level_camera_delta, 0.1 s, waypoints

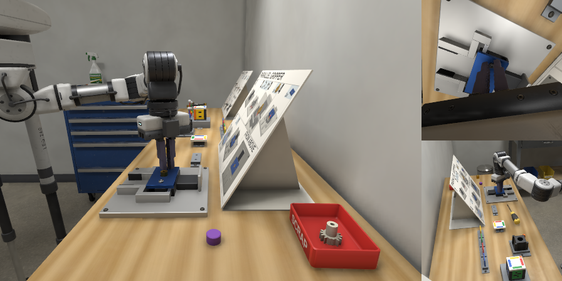R -108 213 537, 0 100 -1, 81 1 58, 9. Base. Camera 1065, 0 28 96, 100 1 0

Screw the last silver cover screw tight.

R500500501500499500525 B500500500
